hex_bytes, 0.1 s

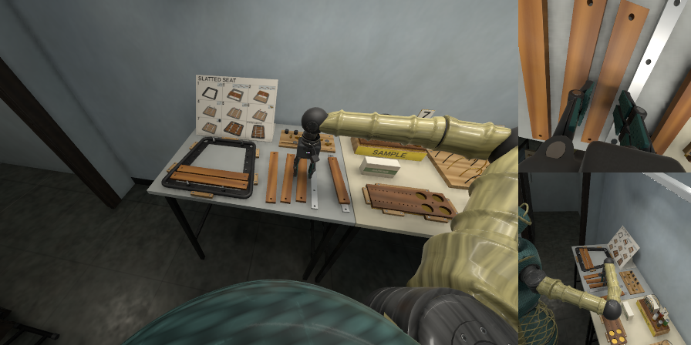R 184 553 563, 0 100 0, 98 0 -18, 46. Base. Head -18 45. Camera 593, 0 71 71, 100 0 0

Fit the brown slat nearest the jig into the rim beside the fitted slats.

7F776574F80080080095C800800800800800
